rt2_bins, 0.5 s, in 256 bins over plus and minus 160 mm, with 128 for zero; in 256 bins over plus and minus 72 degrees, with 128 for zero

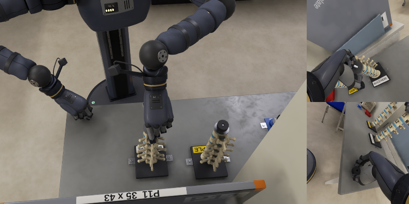R 391 -238 20, 0 0 -100, 65 76 0, 24, tips 15 27 124, 24 65 125, 6 66 125, -10 41 59, -21 40 53. L 646 -46 219, 0 0 -100, -97 24 0, 32, tips 16 -14 108, 15 -79 109, 6 -44 74, -10 -40 66, -21 -39 59. Base. Camera 1014 -174 926, -53 19 -82, 33 94 1

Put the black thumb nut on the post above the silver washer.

0 149 140 175 128 128 117 231 128 128 128 128 128 128 128 128 128 128 129 126 128 129 127 118 161 148 121 130 129 172 128 127 128 128 128 127 128 128 128 128 128 128 128 128 128 128 128 128
